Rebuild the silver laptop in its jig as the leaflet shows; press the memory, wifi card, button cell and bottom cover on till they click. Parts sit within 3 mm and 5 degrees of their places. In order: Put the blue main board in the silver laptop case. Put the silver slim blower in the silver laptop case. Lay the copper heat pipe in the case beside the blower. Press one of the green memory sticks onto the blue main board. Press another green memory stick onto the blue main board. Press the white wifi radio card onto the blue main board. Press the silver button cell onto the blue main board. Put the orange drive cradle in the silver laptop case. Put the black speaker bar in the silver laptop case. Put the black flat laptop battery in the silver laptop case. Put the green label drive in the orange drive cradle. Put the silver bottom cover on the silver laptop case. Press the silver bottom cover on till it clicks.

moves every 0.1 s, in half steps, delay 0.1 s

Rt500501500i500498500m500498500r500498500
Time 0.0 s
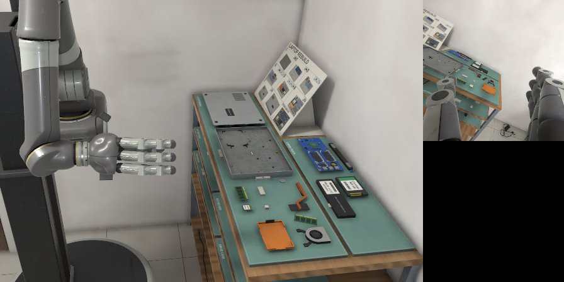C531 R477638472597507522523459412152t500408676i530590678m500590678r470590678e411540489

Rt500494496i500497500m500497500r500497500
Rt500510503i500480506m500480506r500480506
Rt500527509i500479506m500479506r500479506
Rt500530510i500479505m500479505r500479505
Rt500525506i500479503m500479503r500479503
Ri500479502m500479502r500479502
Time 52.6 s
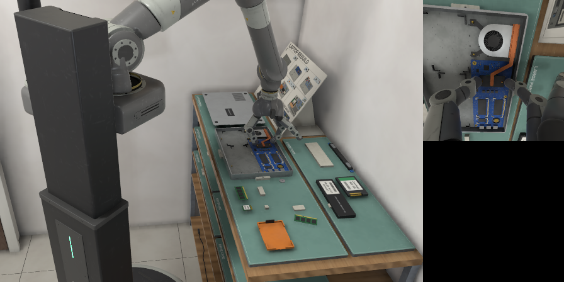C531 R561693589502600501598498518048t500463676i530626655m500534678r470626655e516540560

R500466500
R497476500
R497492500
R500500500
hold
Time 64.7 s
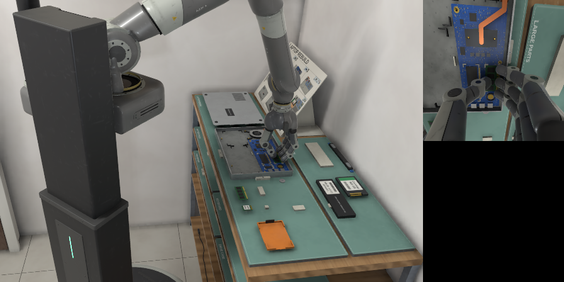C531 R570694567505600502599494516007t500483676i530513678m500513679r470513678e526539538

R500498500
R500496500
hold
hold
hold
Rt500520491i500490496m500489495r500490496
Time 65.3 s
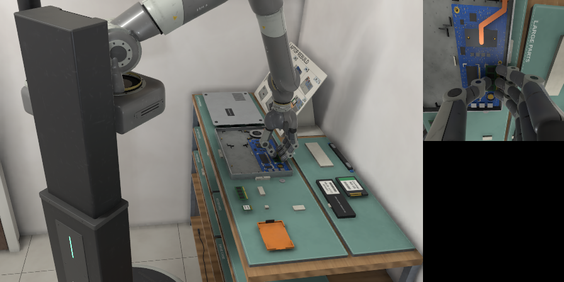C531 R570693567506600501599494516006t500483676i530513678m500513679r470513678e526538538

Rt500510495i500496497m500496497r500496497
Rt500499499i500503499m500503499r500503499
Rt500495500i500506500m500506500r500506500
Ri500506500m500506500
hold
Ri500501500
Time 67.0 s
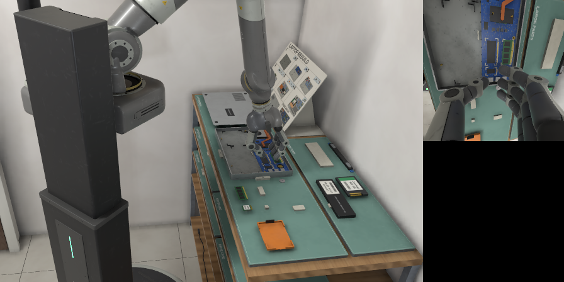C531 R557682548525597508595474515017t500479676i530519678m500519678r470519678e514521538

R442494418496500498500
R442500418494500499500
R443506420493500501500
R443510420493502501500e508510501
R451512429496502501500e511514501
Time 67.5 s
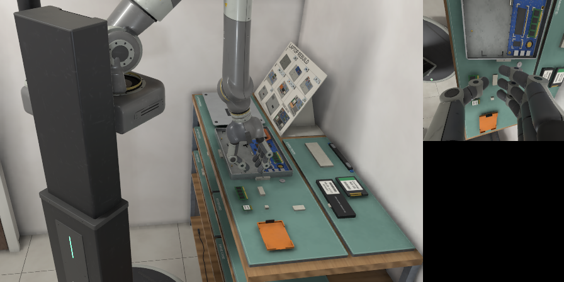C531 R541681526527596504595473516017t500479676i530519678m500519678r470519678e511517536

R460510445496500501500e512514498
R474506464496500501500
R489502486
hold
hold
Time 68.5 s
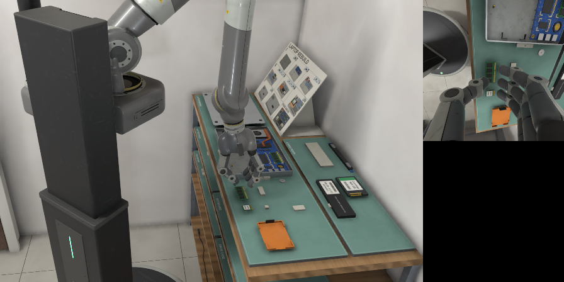C531 R534686516518598501597482516017t500479676i530519678m500519678r470519678e515521532

R507528499498500522500
R508530501499500521500
R508530501500500516500
R504526499
R498516501
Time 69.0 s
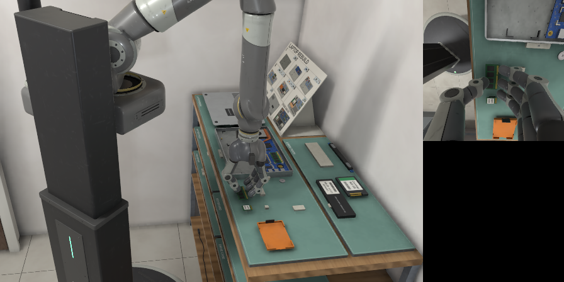C531 R536694515500600499599500516017t500479676i530519678m500519678r470519678e522526514

hold
R500500500
hold
Rt500504500i500496500m500496500r500496500
Rt500505500r500495500
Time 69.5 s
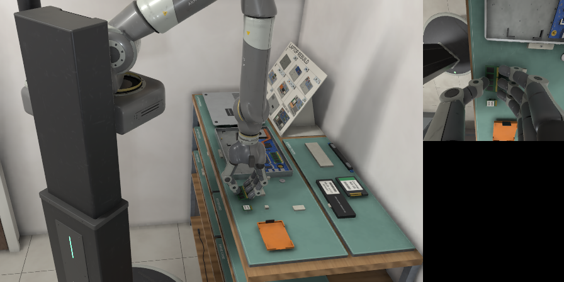C531 R536696515500600500599500516017t500479676i530519678m500519678r470519678e524528514

Rt500505500i500496500m500496500
Rt500502500i500495500m500495500r500495500
Rt500503499i500499500m500499500r500499500
Rt500509496i500497498m500497498r500497498
Rt500515493i500495497m500495497r500495497
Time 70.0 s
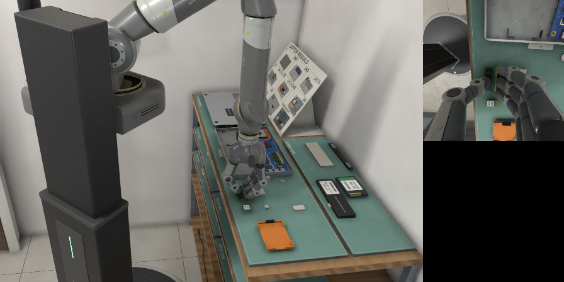C531 R536696516500600500599500516011t500481677i530515678m500515678r470515678e524528514

Rt500516493i500494497m500494497r500494497
Ri500493498m500493498r500493498
hold
hold
hold
hold
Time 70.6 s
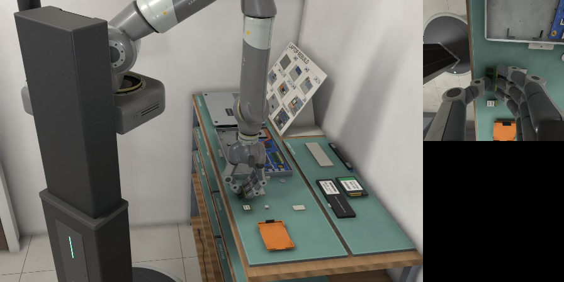C531 R536696516500600499599500516009t500482676i530515678m500514678r470514678e524528514

hold
hold
hold
R500490500
R503474503
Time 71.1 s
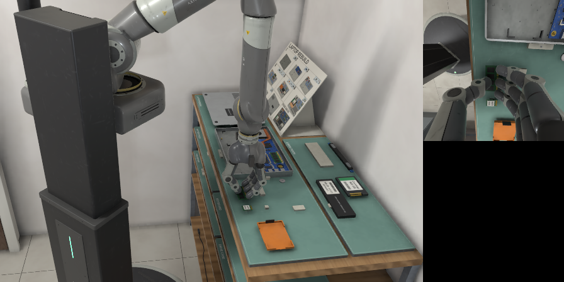C531 R536695516500600499599500516007t500484675i530513678m500514678r470514678e524528514

R507458518502500493500
R513452536504500486500
R522460556504500479500
R528474567504500476500e468480598
R533482576505500478500
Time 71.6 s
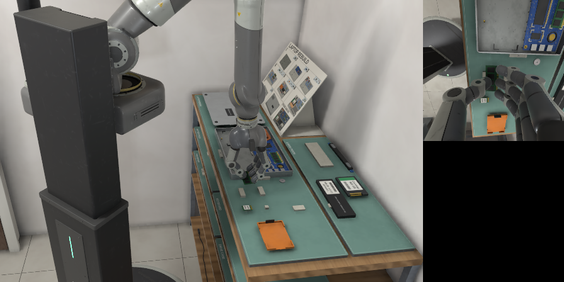C531 R540685525512599502598488516007t500484675i530514678m500514678r470514678e516519522

R538484580506500482500
R541488585
R542494587501498502500
R542502587499498511500
R543508586494500521500
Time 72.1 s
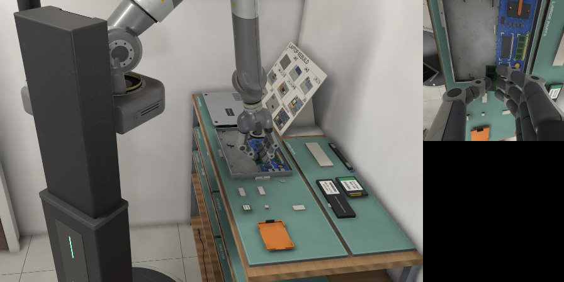C531 R551682548520598505597480516007t500484675i530514678m500514678r470514678e511519538

R541514580492500525500
R538522572493500526500
R523532548495500519500
R509538518
R500528503
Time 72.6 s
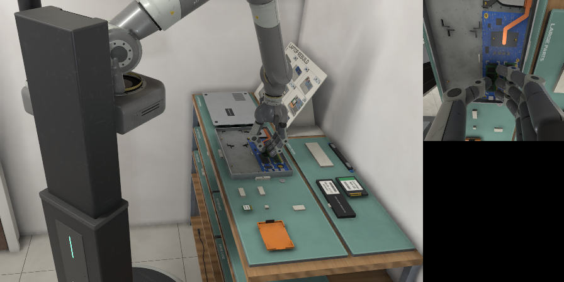C531 R559688566500600499599501517007t500484675i530514678m500514678r470514678e521531538

hold
hold
hold
R502506499500502500500
R500512500
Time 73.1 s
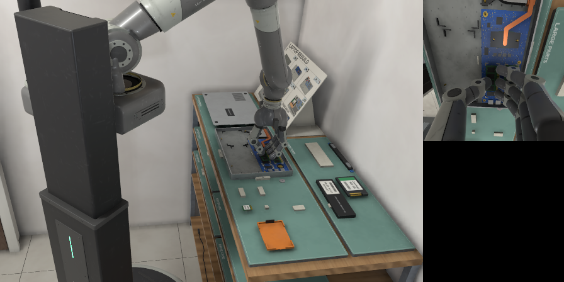C531 R559691566500600499599500517007t500484675i530514678m500514678r470514678e523534539

R500514500
R500512500
hold
R500502500
hold
R500502500499500498500
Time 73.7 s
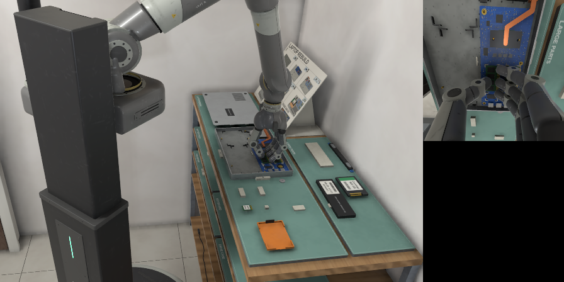C531 R559693565500600499599500516007t500484675i530514678m500514678r470514678e524536539

hold
hold
R500510500
R500516500
R500522500
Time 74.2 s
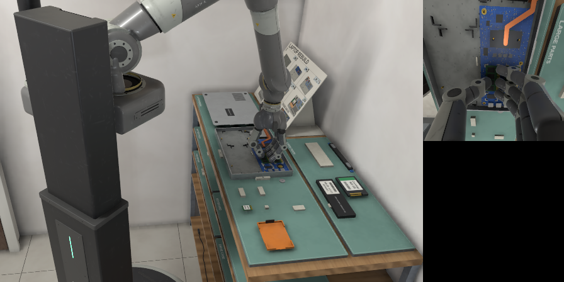C531 R559694565500600499599500516007t500484675i530514678m500514678r470514678e524536540

R500526500
R500526500
hold
hold
R499518498
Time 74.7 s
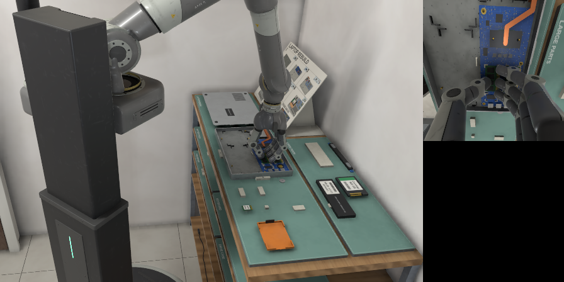C531 R559694565501600499599500516007t500483675i530513677m500513677r470513677e524537540

R499510498
R499504498
R499498498
R500496500
hold
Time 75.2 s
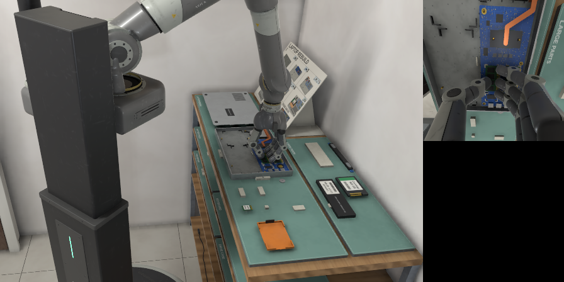C531 R559694565500600499599500516007t500483675i530514677m500514678r470514678e524536540

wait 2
Rt500512495i500495498m500495498r500495498
Rt500505498i500499499m500499499r500499499
Rt500498500i500504500m500504500r500504500
Rt500495500i500505500m500505500r500505500
Rt500495501i500505501m500505501
Rt500496501
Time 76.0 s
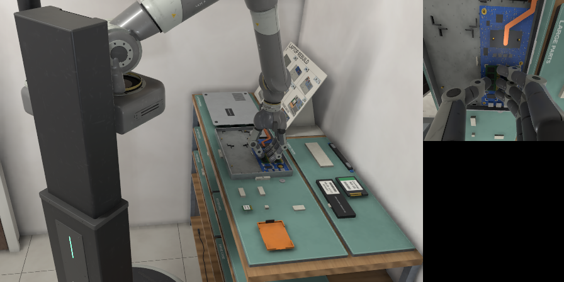C531 R559693565501600499599500516011t500482675i530516677m500516678r470516678e523536540

hold
Rt500499500
R499490498
R499472498
R500468500
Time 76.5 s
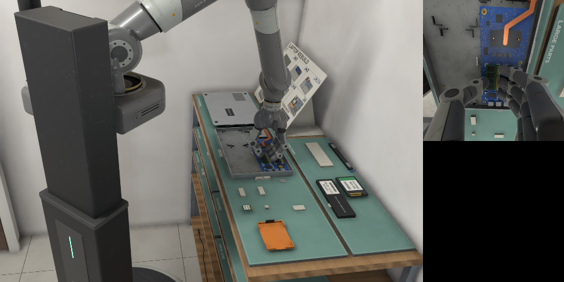C531 R559692565501600499599500516017t500479676i530519678m500519678r470519678e523535540

R498482501
hold
hold
hold
Rt500499500i500512500m500502500r500512500
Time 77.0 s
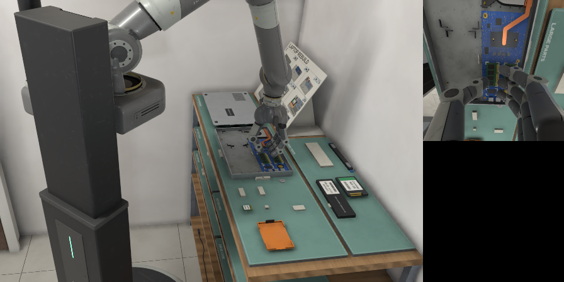C531 R559688565501600499599500516017t500478676i530519678m500519678r470519678e521532539

Ri500520504r500520504
Ri500520504r500520504
Ri500520503r500520503
Ri500520501r500520501
Ri500521500r500521500
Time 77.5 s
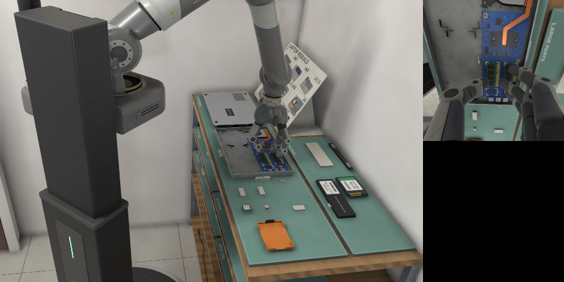C531 R559688565501600499599500516020t500478676i530543682m500521678r470543682e521532539

Ri500521499r500521499
Ri500521498r500521498
Ri500521496r500521496
Ri500521495r500521495
Ri500520494r500520494
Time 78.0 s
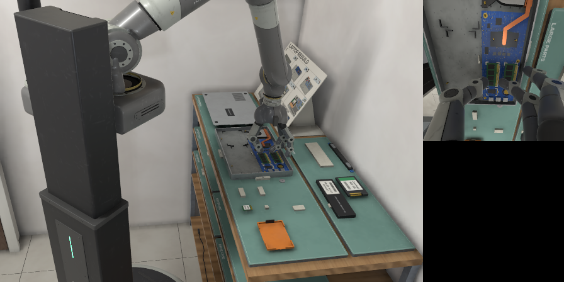C531 R559688565501600499599500516020t500478676i530575680m500521678r470575680e521532539

Ri500520493r500520493
R499498496502500499500i500520492r500520492
R490492472504500489500i500519491r500518491
R482484445506500479500i500515492r500514493
R471478423510500474500i500512493r500511494
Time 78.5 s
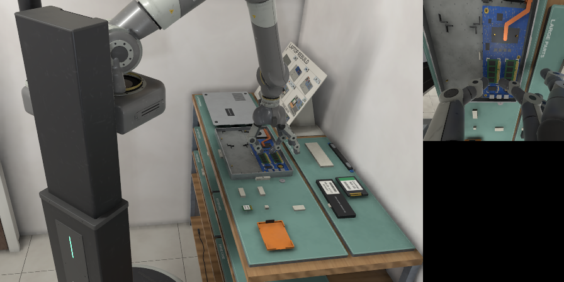C531 R558687561506600501599494516020t500478676i530605669m500521678r470604669e520530539

R466474410510500471500i500508495
R463476404507500474500i500506497r500506497
R465480402502500480500i500505497r500506497
R467486401498500488500i500504498r500505497
R468492400495502497500i500505497r500506497
